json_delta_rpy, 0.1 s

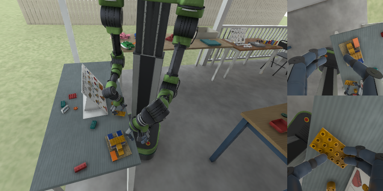R 258 -140 41, 7 0 -100, 77 -64 6, 32, tips 0 -24 129, 12 24 131, -12 24 130. L 582 90 253, 1 0 -100, 18 -98 0, 37, tips 0 27 145, 12 -27 147, -12 -27 146. Base. Camera 968 157 879, -75 -12 -65, -22 97 8

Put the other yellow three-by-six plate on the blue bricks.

{"right": {"position": {"x": 19.4, "y": 0.7, "z": -1.0}, "rotation": {"roll": -1.6, "pitch": -3.2, "yaw": 9.1}, "grip": 0.14, "thumb": {"thumb_x": 0.0, "thumb_y": 1.0, "thumb_z": -0.5}}}
